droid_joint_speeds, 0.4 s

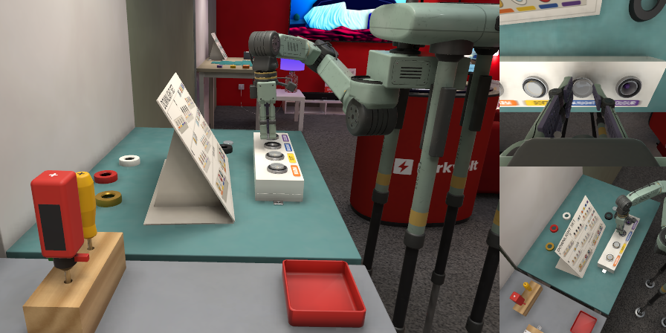R joints 78 109 -63 131 126 -98 60, 514 -29 105, -8 0 -100, 0 -100 0, 34. Torso joints 605. Base. Camera 570 1136 413, 0 -94 -34, -100 0 3

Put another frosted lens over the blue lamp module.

[0.01, 0.00, 0.01, 0.01, 0.02, -0.01, 0.00, 0.76, 0.000, 0.000, 0.000, 0.000]
